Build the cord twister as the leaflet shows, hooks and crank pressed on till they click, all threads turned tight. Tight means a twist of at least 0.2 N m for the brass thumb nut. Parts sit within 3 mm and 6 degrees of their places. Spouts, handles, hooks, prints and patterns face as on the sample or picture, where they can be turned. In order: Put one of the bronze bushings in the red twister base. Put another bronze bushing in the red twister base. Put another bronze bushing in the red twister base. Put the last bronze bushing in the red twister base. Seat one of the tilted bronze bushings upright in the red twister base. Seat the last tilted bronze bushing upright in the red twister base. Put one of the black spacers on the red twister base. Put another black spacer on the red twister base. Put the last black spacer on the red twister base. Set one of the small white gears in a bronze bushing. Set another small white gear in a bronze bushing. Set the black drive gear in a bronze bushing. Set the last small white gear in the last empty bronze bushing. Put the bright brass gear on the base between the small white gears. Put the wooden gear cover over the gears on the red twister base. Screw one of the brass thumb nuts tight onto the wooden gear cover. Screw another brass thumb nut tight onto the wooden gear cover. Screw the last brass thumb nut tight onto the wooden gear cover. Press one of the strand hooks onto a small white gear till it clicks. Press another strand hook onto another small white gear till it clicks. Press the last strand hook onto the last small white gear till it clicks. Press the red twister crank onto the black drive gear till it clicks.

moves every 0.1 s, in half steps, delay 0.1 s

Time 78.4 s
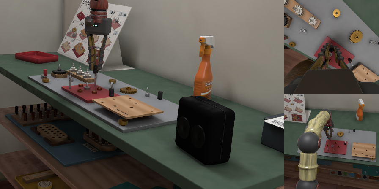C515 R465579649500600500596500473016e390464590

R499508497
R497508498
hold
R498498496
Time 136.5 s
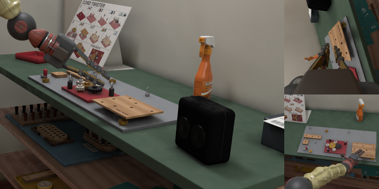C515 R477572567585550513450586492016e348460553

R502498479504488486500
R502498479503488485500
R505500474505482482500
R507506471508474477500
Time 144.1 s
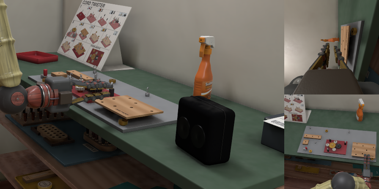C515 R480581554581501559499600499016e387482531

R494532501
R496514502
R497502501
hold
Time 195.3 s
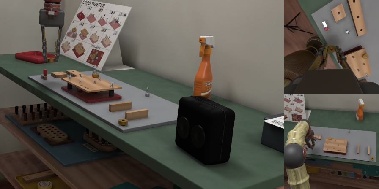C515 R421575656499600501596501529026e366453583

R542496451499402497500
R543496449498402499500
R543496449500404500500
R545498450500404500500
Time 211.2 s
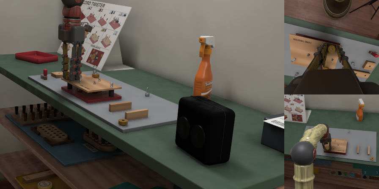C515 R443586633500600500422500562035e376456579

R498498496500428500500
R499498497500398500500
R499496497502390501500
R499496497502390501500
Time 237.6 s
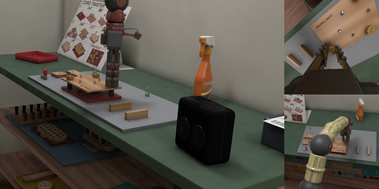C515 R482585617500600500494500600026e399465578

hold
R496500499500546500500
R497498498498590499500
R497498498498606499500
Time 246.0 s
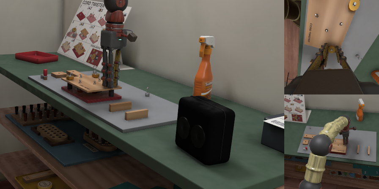C515 R482586617500600500565500576026e399465578

R499496494500608500500
R499496494500608500500
R497496493498610499500
R496496495498610499500
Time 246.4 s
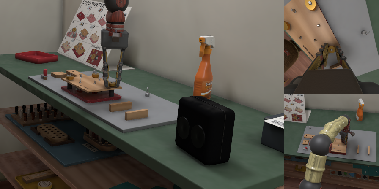C515 R482586617500600500600500504026e399465578

R494496494498610499500
R494496494498610499500
R494496494498610499500
R493496496498610499500
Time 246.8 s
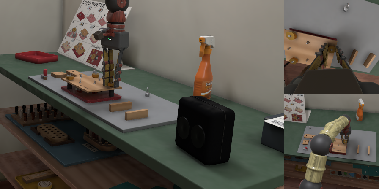C515 R483586617499600500570500429026e399465578

R493496496498608499500
R493496496498608499500
R492496497497610501500
R492496497497610501500
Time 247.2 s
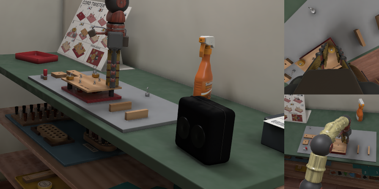C515 R483586617500600501496501400026e399465578

R491496499497610501500
R491496499497608501500
R493496500499608502500
R493496500499610502500
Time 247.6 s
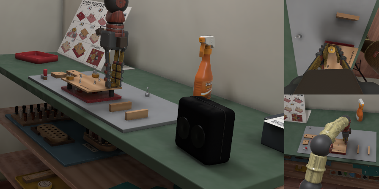C515 R483586616501600500424501435026e398465578

R493496503499610502500
R493496503499610502500
R493496503500610500500
R496496502500608500500
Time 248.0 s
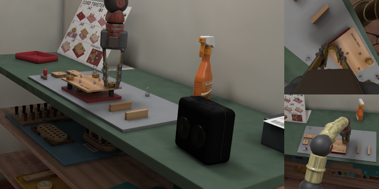C515 R482586616500600500401500511026e398465578

R496496502500608500500
R498496503500602500500
R498496503500564500500
hold
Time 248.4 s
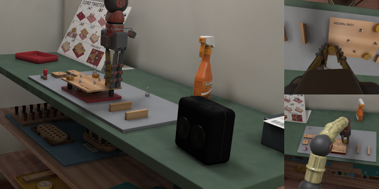C515 R482586616500600500435500576026e399465578

R499496502500504500500
hold
hold
R498496499500500500500
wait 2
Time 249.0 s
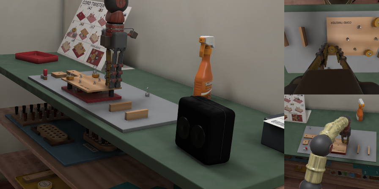C515 R482586616500600500439500580026e399465578

hold
R498496499500500500500
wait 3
R499496497500500500510
R499496497500500500509
hold
hold
R497498498
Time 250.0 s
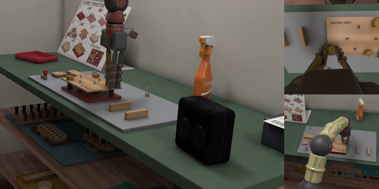C515 R482586616500600500440500580030e399465578

hold
hold
R499496497501470498500
R498496499501424498500
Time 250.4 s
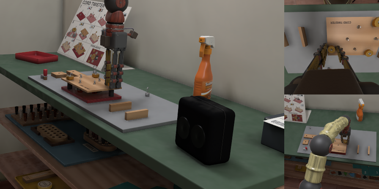C515 R482586617500600500440500580035e399465578

R498496499502398501500
R497496498501392503500
R499498497500390500500
R499498497500390500500
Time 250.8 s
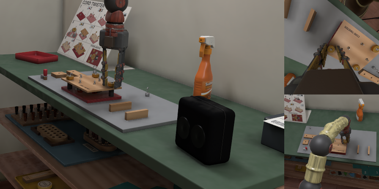C515 R482586617499600500403499525035e399465578

R498496496502392501500
R498496496502392501500
R498496496502390501500
R499496497500390500500
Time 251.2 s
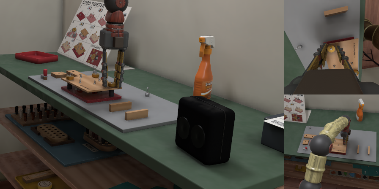C515 R482586617500600500416500446035e399465578

R499496497500390500500
R499498497500390500500
R499498497502392501500
R499496497501392503500
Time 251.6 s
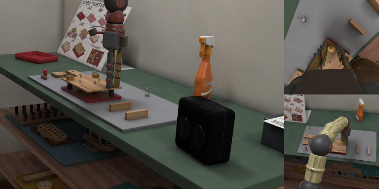C515 R482586617500600500483500401035e399465578

R501496496500390500500
R499498497500390500500
R498498496500390500500
R499496497502390501500
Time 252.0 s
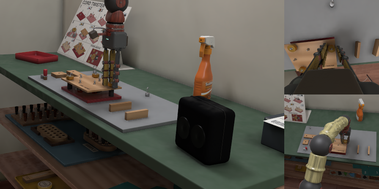C515 R482586616500600499561500420035e399465578

R499496497502392501500
R499496497500392500500
R498496499500390500500
R498496499500390500500
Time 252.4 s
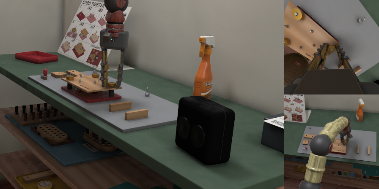C515 R482586616500600500599500490035e399465578

R498498499502392501500
R498498496502392501500
R499496497500390500500
R499496497500390500483
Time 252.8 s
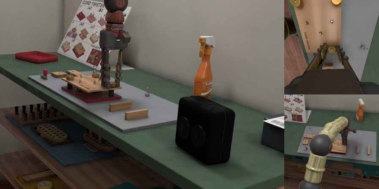C515 R482586617500600500575500566035e399465578

R498496499502390501500
R497496498502392501500
R498496496500420500500
R498498496500464500500
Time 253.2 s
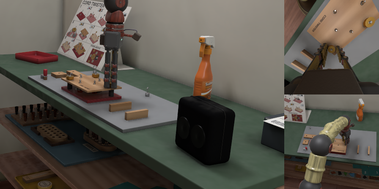C515 R482586617500600500503500600031e398465578

hold
R498498499500500500500
hold
hold
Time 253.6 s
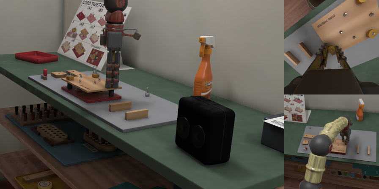C515 R482586617500600500486500599026e398465578

R499498497500546500500
R499498497500592500500
R499498497500608500490
R499498497499608497500
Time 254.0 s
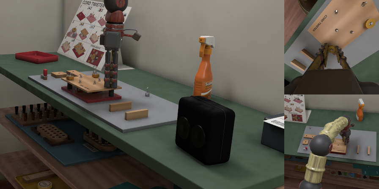C515 R482586617500600500520500598026e399465578

R498498496498608499500
R498498496498610499500
R499498494500610500500
R497498493500610500500
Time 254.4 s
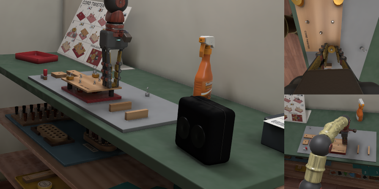C515 R482586617500600500585500553026e399465578

R497498493498610499500
R496498495498610499500
R496498495498608499500
R494498494498608499500
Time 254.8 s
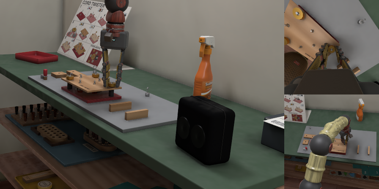C515 R482586617500600500596500473026e399465578

R494498494498610499500
R494498494498610499500
R493498496498610499500
R493498496498610499500
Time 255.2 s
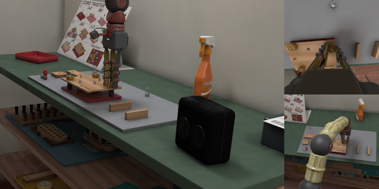C515 R483586617500600500546500411026e399465578

R493496496498610499500
R492496497497608501500
R492496497499608502500
R494496498499610502500
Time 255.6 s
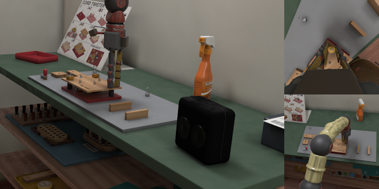C515 R483586616500600500466500406026e398465578

R494496498499610502500
R494496498499610502500
R493496500499610502500
R494496501499608502500
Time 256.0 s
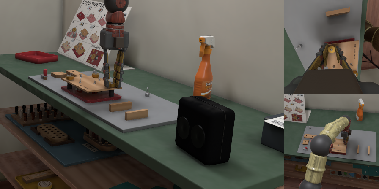C515 R482586616500600501408500461026e398465578

R494496501500608500500
R496498499500610500500
R497498501500610500500
R498496499500486500500
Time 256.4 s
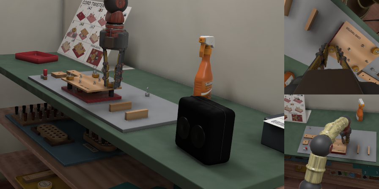C515 R482586616500600501408500540026e398465578

hold
hold
hold
hold
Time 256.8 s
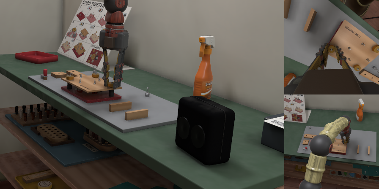C515 R482586617501600501406500535026e398465578

R498496496500504500500
R498496496500510500500
hold
hold
R498496496500504500510
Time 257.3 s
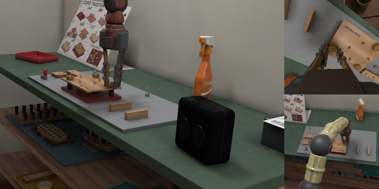C515 R482586617500600501407500538026e398465578

hold
hold
hold
hold
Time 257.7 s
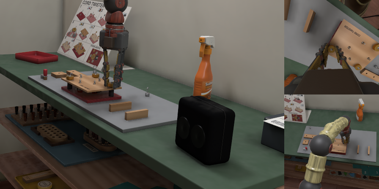C515 R482586617500600501408500538028e398465578

hold
R500494500
R500478500
R504460501500498500492
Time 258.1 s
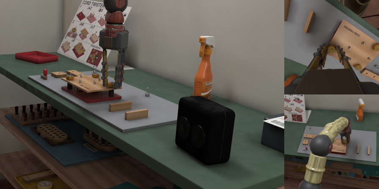C515 R482586617500600501408500539036e398465578

R530452513500486500500
R556460528500472500500
R576480541500460500500
R587496546500452500500
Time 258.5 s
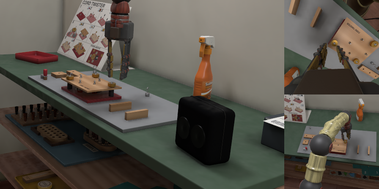C515 R488577620500600500404500529035e401466579

R589500547500448500500
R586502545500450500500
R569516536501458498500
R552532527501468498500
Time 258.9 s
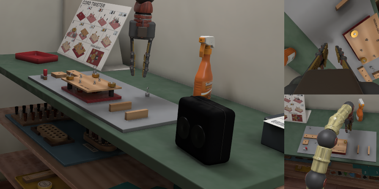C515 R508577630499600500400499493028e416479587

R527536513501482498500
R509530504
R499516497
hold
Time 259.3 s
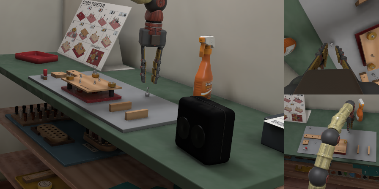C515 R516585635499600499403499477028e423489591

R498496496
hold
hold
hold
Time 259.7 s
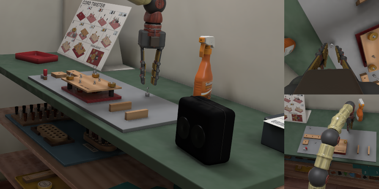C515 R515586634500600500403500478028e423489591

R498498496
R499496494
R500496493
R499496494
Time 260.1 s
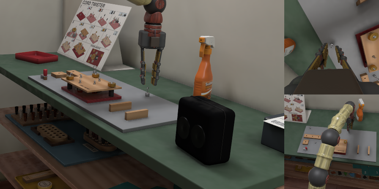C515 R515586634500600500403500478028e423489591

hold
hold
R497512498
R496528499
R496540499
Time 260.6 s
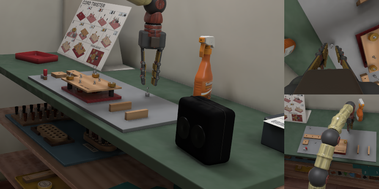C515 R515587634500600500403500478028e423489591

R498538499
R498534496
R498524496500500500472
R498512496
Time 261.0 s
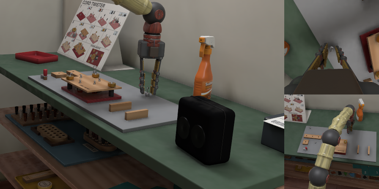C515 R515596634500600500403500478028e425492592

hold
R498500496
hold
hold
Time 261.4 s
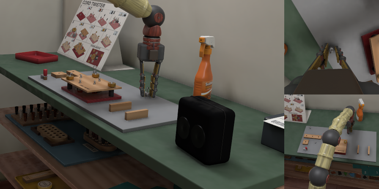C515 R515598634500600500402500478020e425493592

R497498498
hold
hold
R498482499
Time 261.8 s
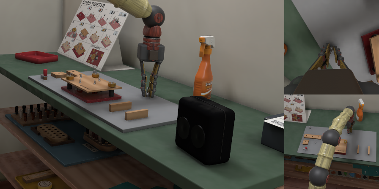C515 R515598634500600500402500478014e425493592

R499464497
R498440496
R492426497
R475420498502492501500
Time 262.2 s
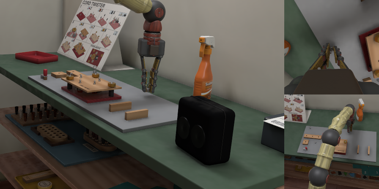C515 R515591634500600500403500478014e424490591

R457426500502480501500
R432446501500454500500
R415468501499430502500
R405486499499420502500
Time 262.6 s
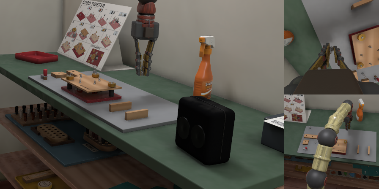C515 R506577635501600500408501461014e415479589

R403492501501418503500
R403496501501418503500
R406498500501418503500
R412502499499418502500
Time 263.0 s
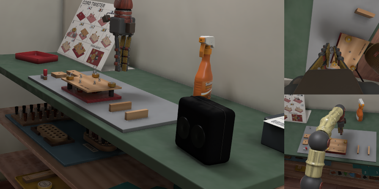C515 R486575636500600500447500415014e400468586

R423504500499424502500
R451514499501452503500
R479522498
R498518496
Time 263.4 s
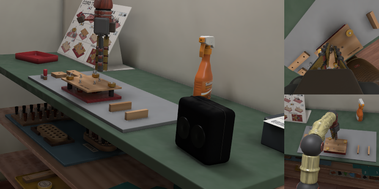C515 R470577636500600500496500400014e391462584

hold
hold
hold
hold
